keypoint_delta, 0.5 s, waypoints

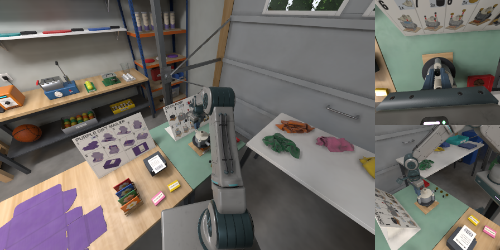R 72 649 684, 0 100 0, 78 0 63, 15. Base. Camera 822, 0 68 73, 100 0 0

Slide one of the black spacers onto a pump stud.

R499514501513500507491500489 B500500500
